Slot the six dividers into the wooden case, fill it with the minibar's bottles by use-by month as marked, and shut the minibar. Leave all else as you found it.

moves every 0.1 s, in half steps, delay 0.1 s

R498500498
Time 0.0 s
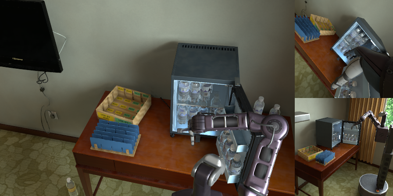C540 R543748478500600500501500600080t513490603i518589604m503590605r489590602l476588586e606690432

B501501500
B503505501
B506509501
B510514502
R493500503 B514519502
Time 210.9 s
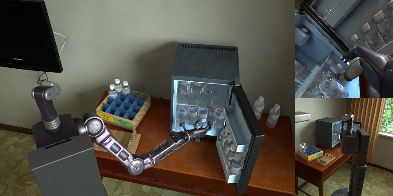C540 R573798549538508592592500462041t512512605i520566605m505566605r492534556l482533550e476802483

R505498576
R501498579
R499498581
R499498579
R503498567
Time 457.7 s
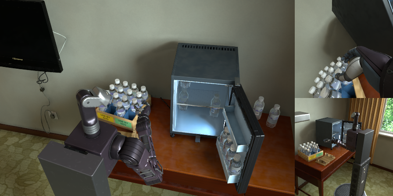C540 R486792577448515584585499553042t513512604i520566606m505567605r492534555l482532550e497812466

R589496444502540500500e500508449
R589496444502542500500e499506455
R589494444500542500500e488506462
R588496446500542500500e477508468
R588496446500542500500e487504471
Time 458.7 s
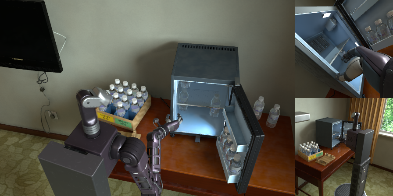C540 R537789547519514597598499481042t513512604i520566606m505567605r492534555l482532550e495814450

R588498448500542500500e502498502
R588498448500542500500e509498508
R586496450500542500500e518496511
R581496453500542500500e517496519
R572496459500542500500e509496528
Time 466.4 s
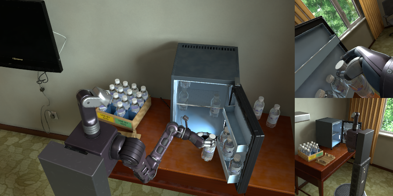C540 R573778498592525531530506405023t513519604i520555605m505554605r491535547l482534543e488812474

hold
hold
hold
hold
R498500500
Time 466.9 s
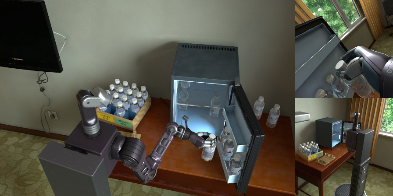C540 R573778498592525531530505405023t513519604i520555605m505554605r491535547l482534543e488812474

hold
hold
hold
R496496499 B500502503
B500506510
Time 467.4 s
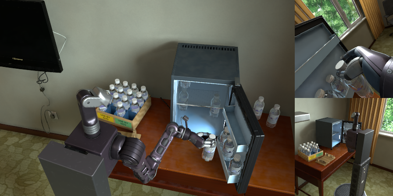C540 R573778499592525531531506405023t512519604i520555605m505554605r491535547l482534543e487812474

B499513522
B499520533
B499526544
B498532553
B497536561
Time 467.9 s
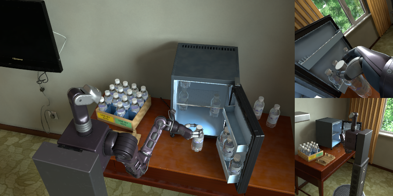C540 R550778525586525546546505411023t512519604i520555605m505554605r491535547l482534543e472812485

B496540567
B496543572
B496545575
B496545576
B496545576
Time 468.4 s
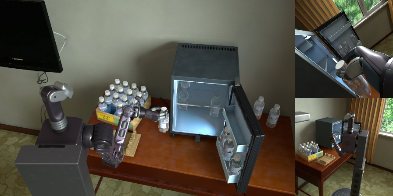C540 R505778557571525566567505426023t513519604i520555605m505554605r491535547l482534543e437812500

B496545575
B496543572
B496538565
B497534558
B498529549
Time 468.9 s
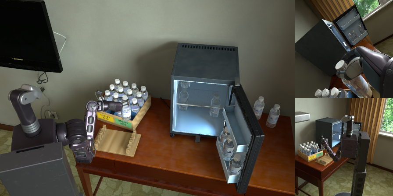C540 R450778578550525583585505447023t513519604i520555605m505554605r491535547l482534543e403812504

B499524539
B499517529
B499510518
hold
hold
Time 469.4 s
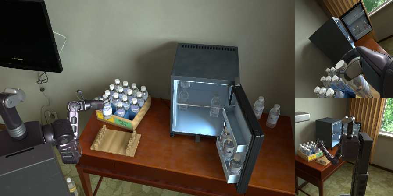C540 R434778581544524586588505454023t513519604i520555605m505554605r491535547l482534543e390812504

hold
hold
hold
hold
hold
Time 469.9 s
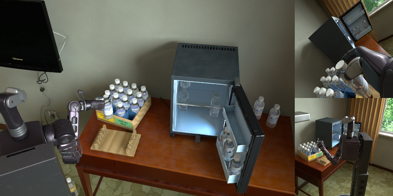C540 R434778581544525586588505454023t513519604i520555605m505554605r491535547l482534543e390812504

R496498499
R486506510499498506500
R478512523498494510500
R485514538500494510500
R502510551
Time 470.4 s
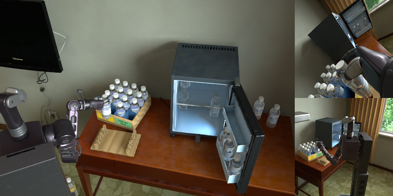C540 R431781586540527587589510456023t512519604i520555605m505554605r491535547l482534543e388810506

R513508557500500502500
R514508559e501482543
R511506553e488480536
R509504542e483480532
R507502534e490484525
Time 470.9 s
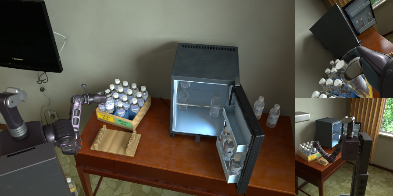C540 R435783601540528587589510456023t512519604i520555605m505554605r491535547l482534543e387806516

R506502527
R506500523
R507500519
R502498511
hold
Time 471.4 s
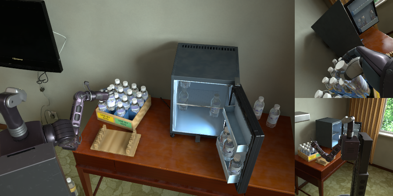C540 R436784607540528587589510456023t512519604i520555605m505554605r491535547l482534543e387803521

hold
hold
hold
R498500498
R501502496
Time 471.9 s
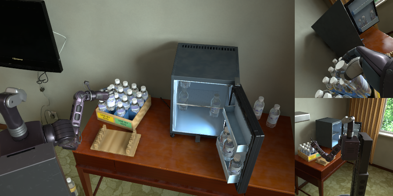C540 R436784607540528587589511456023t512519604i520555605m505554605r491535547l482534543e387803521

R501504494
R501504494
R501504494
R501504494
R501504496
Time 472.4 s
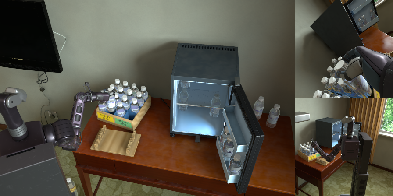C540 R437786606540528587589511456023t512519604i520555605m505554605r491535547l482534543e388804519

R503506496
R502506498
R504508499
R504508499t505519495m499491496r500501500l500501500
R504508499
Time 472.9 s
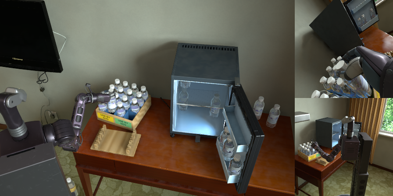C540 R438789606540528587589511456023t512519604i520555605m505554605r491536547l482535543e389805519

R502506498
R500502498
hold
hold
hold
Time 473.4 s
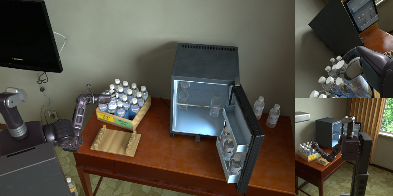C540 R439790607540528587589510456023t513519604i520555605m505554605r491536547l482535543e389805518

hold
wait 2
R487510494501500494500
R477526492502500490500
R479544494502500490500
R487554496
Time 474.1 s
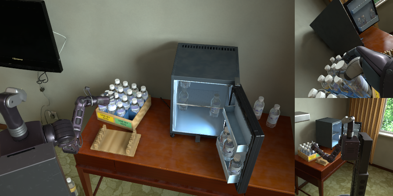C540 R436795606541525588590506456023t513519604i520555605m505554605r491536547l482535543e389807515

R494558497
R497556495
R499542496
R498528498
R498514498
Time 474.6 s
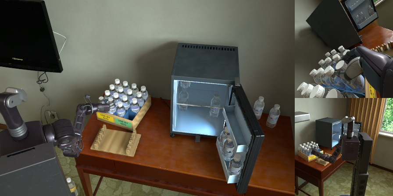C540 R435808606541525588590505456023t513519604i520555605m505554605r491536547l482535543e390808512

hold
hold
R498498498500500500500t502514497i500494499m500494497
Rt501505499i500498499m500498499
Rt500499500i500501500m500501500
Rt500497500i499503500m500503500
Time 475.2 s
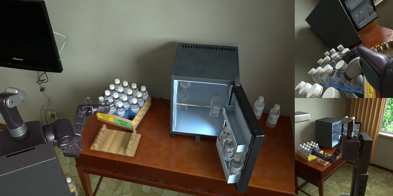C540 R435809606541524588590505456026t513517604i520556605m505555605r491536547l482535543e390808512

Rt500495500i500505500m500505500
R498498498t501493500i500509500m500512500r500498502l501498502
Rm500509500r500498503l500499502
Rt500498500r500499505l500499503
Rt500501500
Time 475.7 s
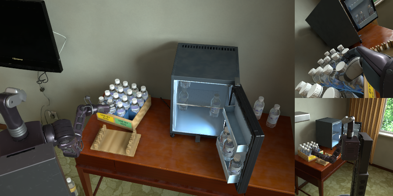C540 R435809606541525588590506456043t513510604i520565605m505566605r491534550l482534545e390808512

Rt500502500r500500502
R499498496r500500502l501498503
R495492491l501499503
R492484487r500500502
R491476482l500500501
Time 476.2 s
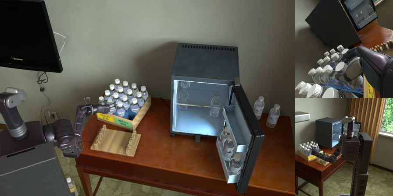C540 R434808604541525588590506456042t513512604i520566605m505566605r491534554l482533549e389809511

R491468478r500500501l500500501e498506488
R489452470e503508482
R493440458500500498500e512510478
R516446444503498496500e522516463
R544464430505498495500e535522447
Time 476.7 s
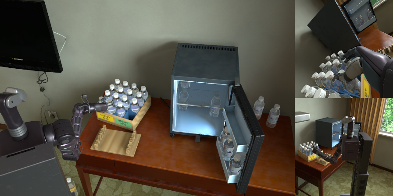C540 R433797597541524588590505456042t513512604i520566605m505566605r491534555l482533550e391811505

R565480426507496495500e547524435
R575490426509496495500e554520430
R577496426509496495500e557514424
R577496426507498493500e562508423
R575498426507498493500e583498417
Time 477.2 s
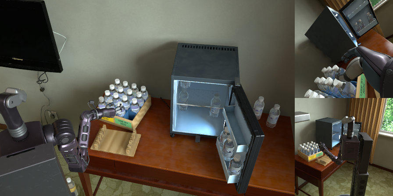C540 R451793578539517591592504460042t513512604i520566605m505566605r491534555l482533550e405816487

R575498427507496495500e586490413
R577498428507496495500e569484414
R577496428507498495500e552480418
R573496429507498495500e542476420
R568496434505498495500e535474427
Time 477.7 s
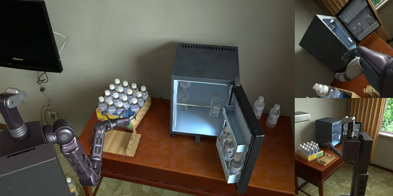C540 R471792560537510593593502463042t513512604i520566605m505566605r491534555l482533550e422811464

R553498448505498495500e524476443
R539500462
R520500479502500498500
hold
hold
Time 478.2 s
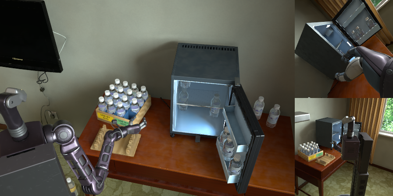C540 R482792549535506593594501465042t513512604i520566605m505566605r491534555l482533550e426807455

hold
R498500502
hold
R497502504
hold
R497502504
hold
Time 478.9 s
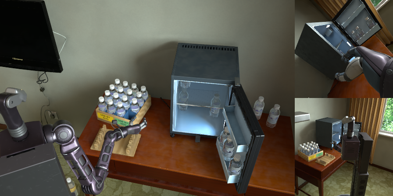C540 R482792550535506593593501465042t513512604i520566605m505566605r491534555l482533550e425808456

hold
hold
B499497500
B495490500
B491481499
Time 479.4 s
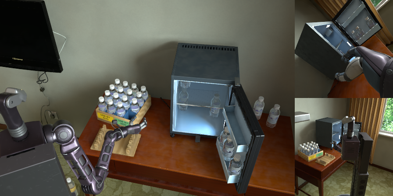C540 R483792550535506593593501465042t513512604i520566605m505566605r491534555l482533550e427808456

B487472499
B483463499
B479456499
B477450499
B475446499
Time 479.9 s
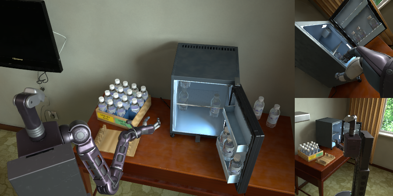C540 R508792548536506593593501464042t513512604i520566605m505566605r491534555l482533550e451808455

B474444499
B473442499
B473442498
B473443498
B475447499
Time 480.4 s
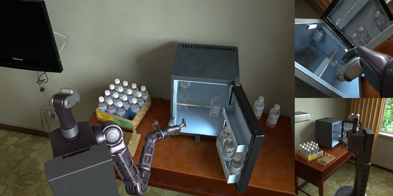C540 R547793545536506593593501464042t513512604i520566605m505566605r491534555l482533550e485808452

B478452499
B480457499
B483464499
B487472499
B491481499
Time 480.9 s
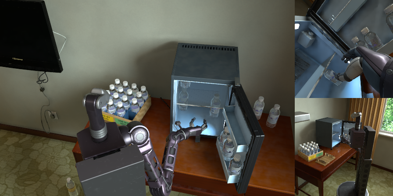C540 R569793543537506593593501463042t513512604i520566605m505566605r491534555l482533550e509808450

B496490500
hold
hold
hold
hold
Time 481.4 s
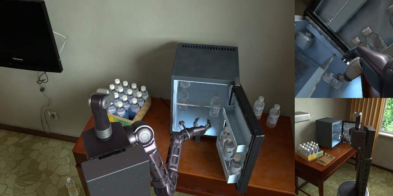C540 R570792543537506593593501463042t513512604i520566605m505566605r491534555l482533550e512808450

hold
hold
hold
hold
R498510500e502510500
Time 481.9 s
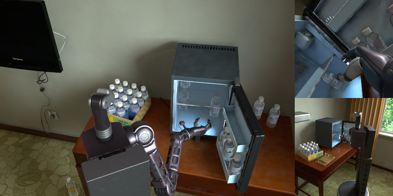C540 R570793543537506593593501463042t513512604i520566605m505566605r491534555l482533550e512808450

R498526500e502526500
R498540502e500540502
R498550502e496546501
R498554502e494546501
R498548500e496544501
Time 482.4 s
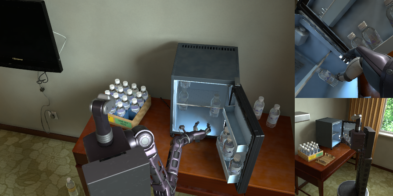C540 R571805543537506593593501463042t513512604i520566605m505566605r491534555l482533550e511817450

R498540500e500542500
R498532500e508540499
R498518502e512528500
hold
hold
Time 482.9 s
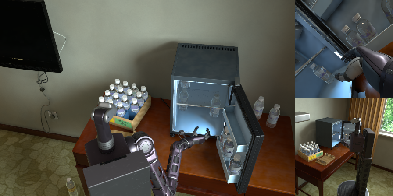C540 R571810544537506593593501463042t513512604i520566605m505566605r491534555l482533550e513826450

hold
hold
R516516503502504498500t500497500i500504500m500504500
R531530507507508495500t500487500i500513500m500513500
R537528531505508495500
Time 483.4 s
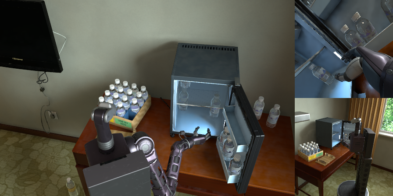C540 R574813544539503592592501461051t513508605i520571605m505572605r491534555l482533550e511827453

R535514555502506498500i500508500
R535504571
R532500572e514506584
R530498574e499506593
R530498574e499500591
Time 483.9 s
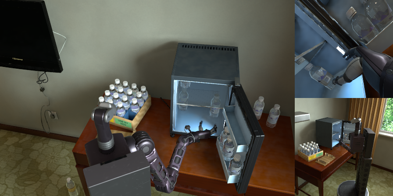C540 R584815563541502591591500459068t513499604i520580605m505579605r491534555l482533550e513829474

R530498574
R530500572
R530500572
R529498570e504476586
R524498561e501476577
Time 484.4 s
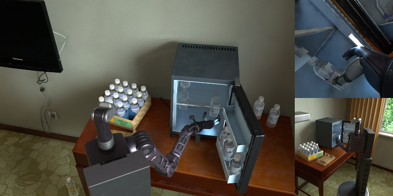C540 R592815580542501591591500458068t513499604i520580605m505579605r491534555l482533550e515825496

R518500550e506476560
R511498528e507484532
hold
hold
hold
